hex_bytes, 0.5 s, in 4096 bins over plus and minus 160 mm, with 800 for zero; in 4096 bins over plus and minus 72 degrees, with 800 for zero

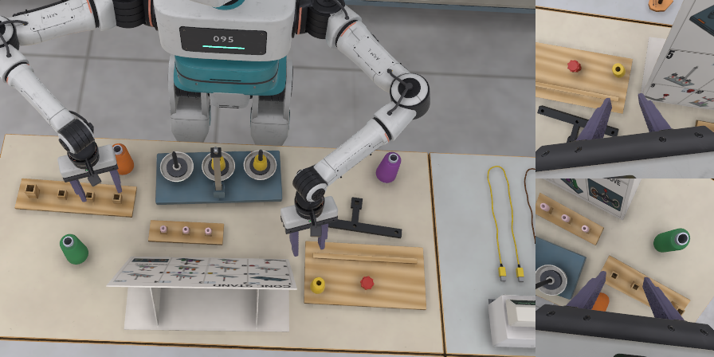R -371 1549 667, 2 100 -8, -95 0 -30, 80. L 162 1571 531, 7 97 -24, -96 0 -27, 58. Base. Camera 1677, 3 91 42, 100 -4 0

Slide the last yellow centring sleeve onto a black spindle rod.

8008008008008008005FBA8E7789B17ED8208398B5800800800
